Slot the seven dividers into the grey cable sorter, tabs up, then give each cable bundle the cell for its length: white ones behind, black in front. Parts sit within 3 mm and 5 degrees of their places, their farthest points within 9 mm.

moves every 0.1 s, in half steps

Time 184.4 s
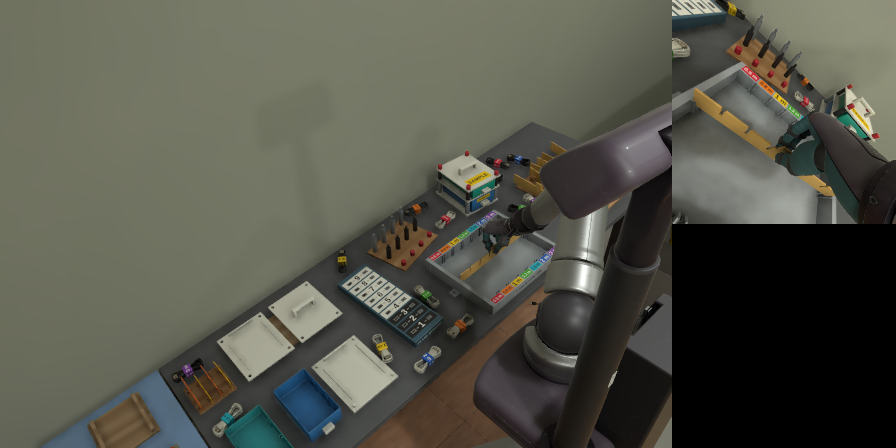C541 R583807549502600505434498575000t514541624i520553624m506552624r490543556l478541551e610680482

R504514502499500502500t507538479i499482492e491514509
R502514501i502481491
R502514501
R499514497i498483492
R499516497
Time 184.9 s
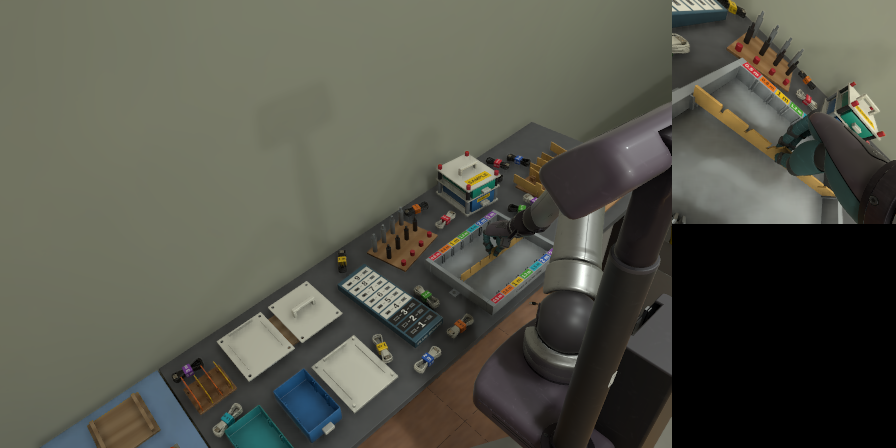C541 R583809549501600504434497575000t515541625i521553625m506552624r490543556l478541551e609683484

R499516497
R501516498t505538479i499482491
R501514498
R501512498
Ri496485493
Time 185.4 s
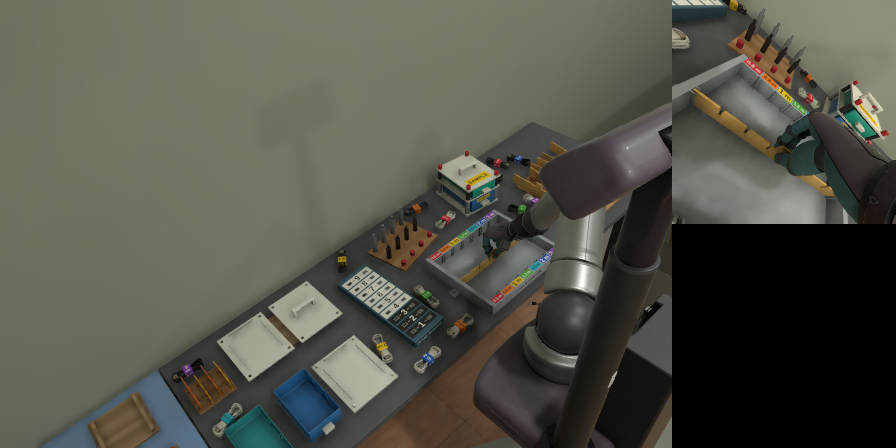C541 R583812549501600504434497575000t515541625i525552625m506552624r490543556l478541551e610685484

hold
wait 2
R501506498t503531485i498487494m498484491
R501504498t501513496i500495498m499494497
R501502498t500499500i500501500m500501500
R502500496t500497500i500503500m500503500
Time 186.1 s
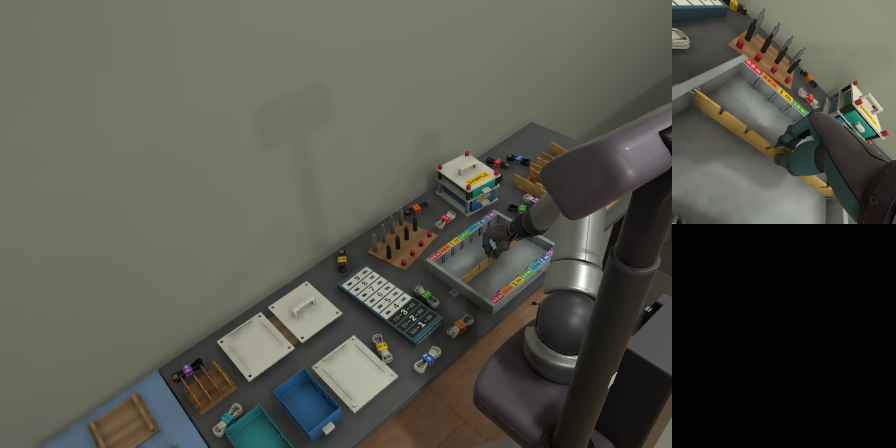C541 R583812549501600504434497575000t515539625i523554625m506553624r490543556l478541551e610685484

R502496496t500496499i500505500m500505500
R502492496t500492499i500509500m500509500r500499502l500499501
R501480498m500507501r500498506l500498505
R501468498t500496500i501503501m500503501r500499505l500499504
R501448498r500499503l500500505
